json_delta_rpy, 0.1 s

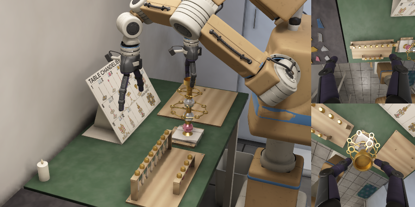R 382 -87 256, 0 0 -100, 52 -86 0, 56, tips 0 -37 146, 0 36 147. L 461 279 334, 0 0 -100, 0 -100 0, 126, tips 0 75 146, 0 -74 147. Base. Camera -74 1383 934, 34 -82 -45, -93 -38 0

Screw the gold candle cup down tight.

{"right": {"position": {"x": 0.2, "y": 0.3, "z": -0.5}, "rotation": {"roll": -0.1, "pitch": -0.1, "yaw": 11.0}}}
